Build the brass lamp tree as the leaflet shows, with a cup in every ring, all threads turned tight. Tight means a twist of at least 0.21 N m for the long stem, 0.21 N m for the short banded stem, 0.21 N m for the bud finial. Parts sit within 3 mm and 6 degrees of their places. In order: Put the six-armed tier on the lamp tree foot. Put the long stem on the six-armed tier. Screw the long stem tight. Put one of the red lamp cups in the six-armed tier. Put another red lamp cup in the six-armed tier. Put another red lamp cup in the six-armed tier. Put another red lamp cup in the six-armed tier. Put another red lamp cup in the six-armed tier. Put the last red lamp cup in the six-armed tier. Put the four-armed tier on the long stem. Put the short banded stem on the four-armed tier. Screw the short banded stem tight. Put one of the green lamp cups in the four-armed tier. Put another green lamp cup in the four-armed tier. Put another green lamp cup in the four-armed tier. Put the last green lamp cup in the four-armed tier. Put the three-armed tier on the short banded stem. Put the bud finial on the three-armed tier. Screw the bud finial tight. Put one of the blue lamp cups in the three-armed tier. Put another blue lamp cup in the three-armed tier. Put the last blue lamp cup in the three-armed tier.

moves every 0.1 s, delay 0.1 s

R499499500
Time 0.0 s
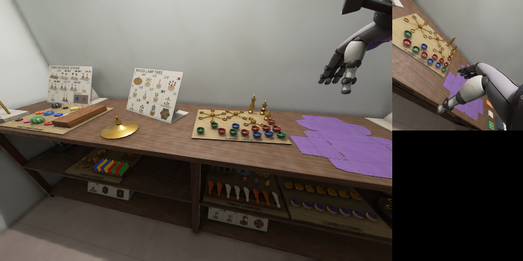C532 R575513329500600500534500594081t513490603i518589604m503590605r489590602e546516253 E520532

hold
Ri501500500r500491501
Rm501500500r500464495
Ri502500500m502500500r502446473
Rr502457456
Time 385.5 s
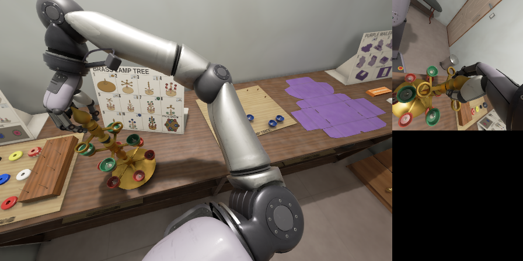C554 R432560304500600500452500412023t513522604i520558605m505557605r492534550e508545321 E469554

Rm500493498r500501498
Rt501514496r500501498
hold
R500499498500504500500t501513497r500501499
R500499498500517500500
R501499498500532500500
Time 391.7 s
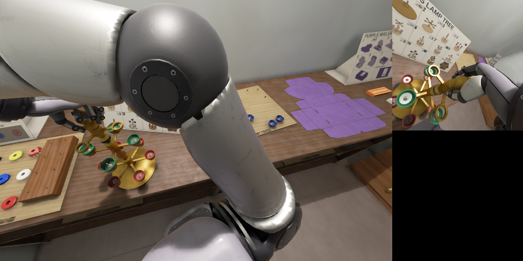C554 R432561304500600500555500583025t513520604i521558605m505557605r492536547e495513279 E469554

R500499499500433500500t500495500i500505500m500506500r500500501e555490532
R501499499500430500500t500495500m500506500r500499504
R501499499500430500500
R500500499500430501500i499501500r500499505e549520550
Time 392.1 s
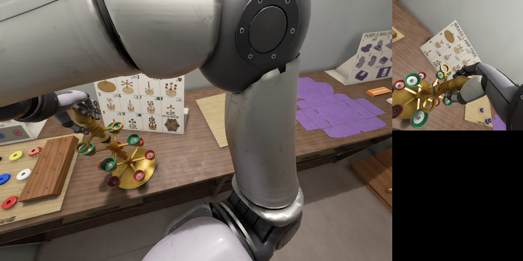C554 R432561304501600500485500599035t513516604i521563605m505563605r492535548e511509288 E469554

R500500499500430501500m501500500r500499504
R500499500500430501500r500499504e532540554
R500499500500430500500
R500499500500430500500e507550546
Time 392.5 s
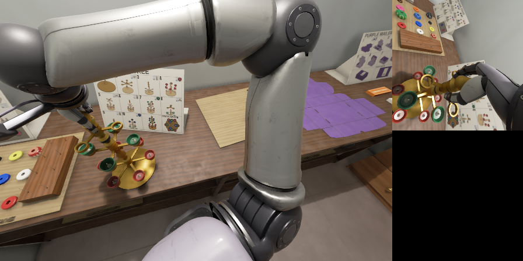C554 R432561303501600500417501555038t513514604i520564605m505565605r492534554e525518305 E469554

R499500501500430500500
R499500501499430501500t500505500i500496500m500495500
R499500501499429501500e466543522
R499500499499432501500t500505500i500495500m500495500
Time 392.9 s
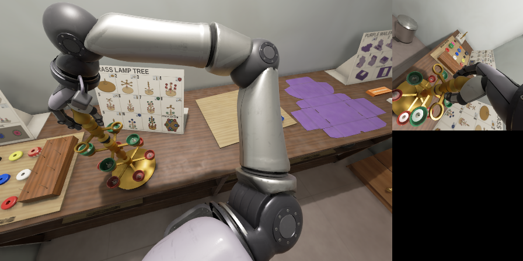C554 R432560304501600501403501477036t513515604i520563605m506563605r492534555e525534319 E469554

R499500499499440501500t500504500i500496500m500495500
R499500498500452501500t500504500i500496500m500496500
R500500498500470500500i500499500m500499500
Rt500509498i500497499m500497498r500500498
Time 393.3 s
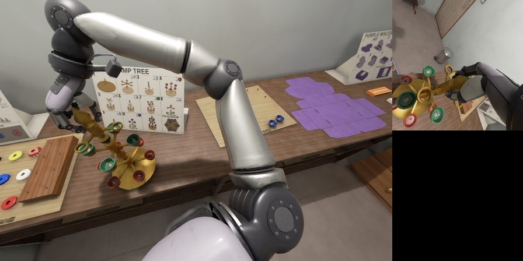C554 R432561304500600500442500419026t513520605i520558605m506558605r492534555e512543321 E469554

Rt501515495i499494498m499494497
Rt501515495i499493498r500500497
R500499498t501516496i499491498m500492498
Rt501513496i499492498r500500498
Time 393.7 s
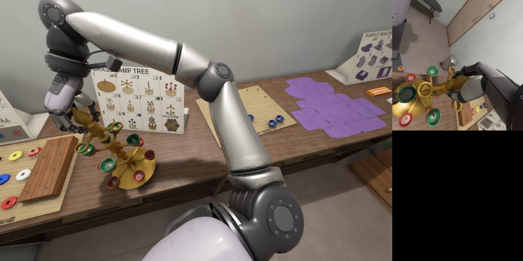C554 R432561304500600500453500412023t513522604i520558605m505557604r492534553e509544320 E469554

R500498498500510500500t500510498i500494499m500495499r500500498e508501503
R500499498500524500500r500500498
R500499499501542500500r500500498
R500499499501556500500t502511497i499495499r500500498
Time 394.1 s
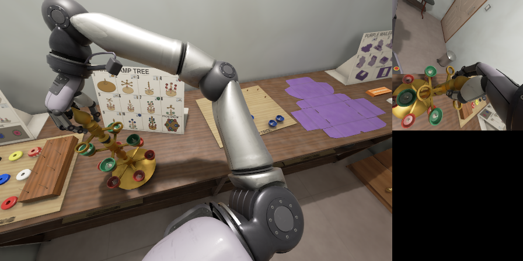C554 R432561304501600500439500421023t512521604i520557605m505557605r492534550e511544321 E469554

R500499499500565500500e544471492
R500499499500569501500
R500499498500570501500t503513497i499493498m500494498r500501499e526457473
R500499498500570501500t503515496i498492498m500493498
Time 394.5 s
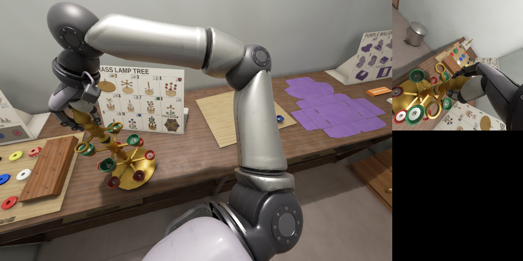C554 R432561304501600500401501484023t512522604i520557605m505557605r492534549e524534319 E469554

R500499498500570501500t503516496r500501499e499451456
R500499499501570501500r500501499
R500499499501571500500t503515496e472459447
R500499499502571500500
